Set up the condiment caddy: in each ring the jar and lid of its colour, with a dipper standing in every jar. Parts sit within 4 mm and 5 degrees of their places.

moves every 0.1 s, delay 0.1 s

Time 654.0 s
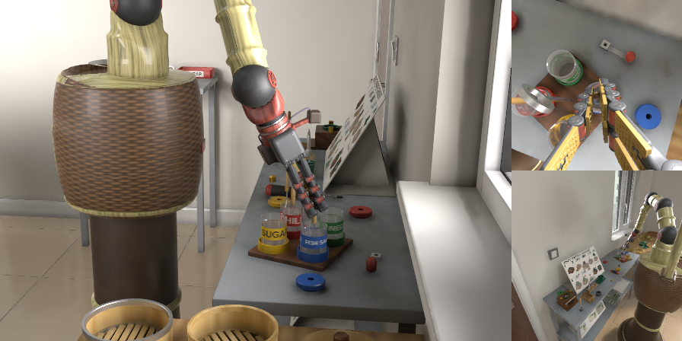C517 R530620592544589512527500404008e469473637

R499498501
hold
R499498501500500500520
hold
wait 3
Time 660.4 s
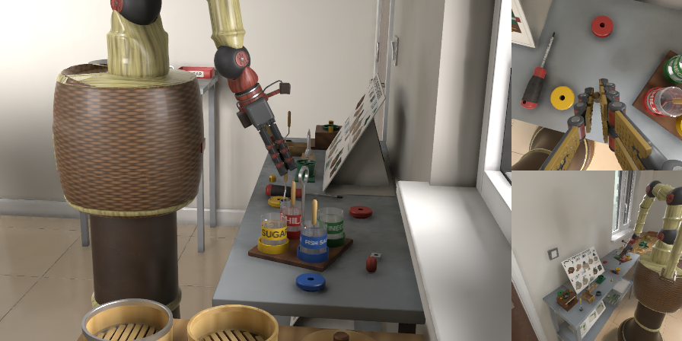C517 R518616656545589507515500401008e462455676

R478475458500515500500
R480480454500516500500
R485482452500516500500
R491481451500515500500
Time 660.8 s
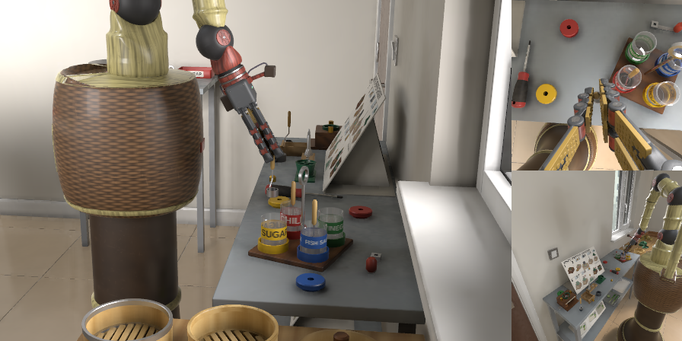C517 R509605639546589498495500400008e454447673

R496481451499514501500
R502482450499512501500
R506486452499510500500
R506495457499508500500
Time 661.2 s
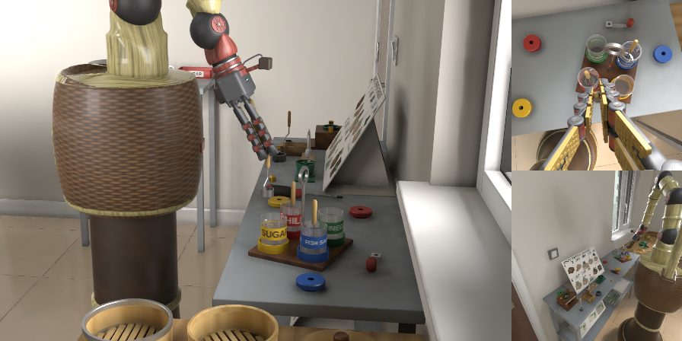C517 R507598618544589489475500403008e452443667

R505504467499506500500
R503510481
R500511494
R499506501
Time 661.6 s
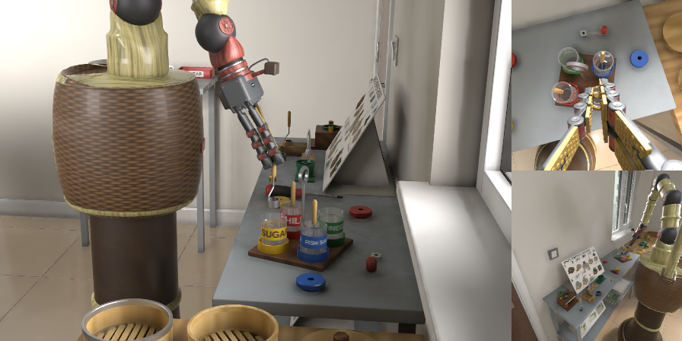C517 R510600603542589485467500405008e455447658

hold
hold
hold
R499500501
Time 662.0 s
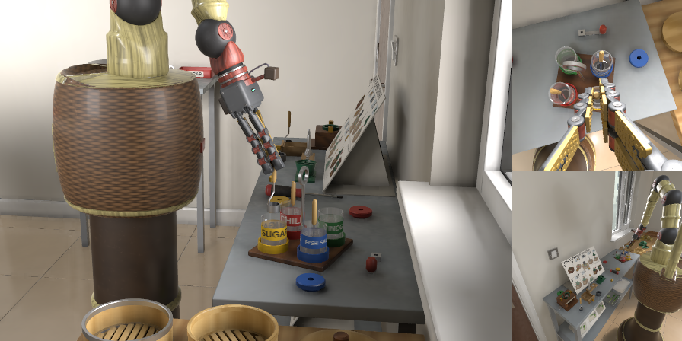C517 R510601603543589485467499406008e455448658

hold
R499506502
R499518502
R500528502
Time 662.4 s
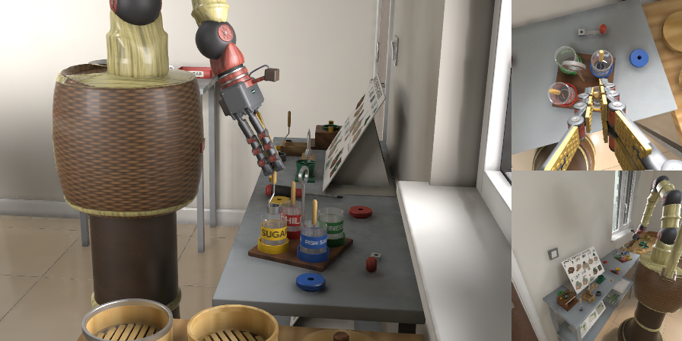C517 R510602603542589485467500406008e456449657

R500532501
R499529501
R498523501
R498514501
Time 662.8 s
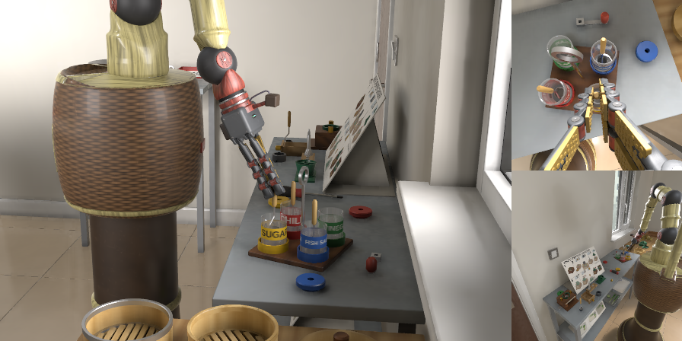C517 R510616603542589485467500405008e458459653

R499507502
R499502501
R499500501
hold
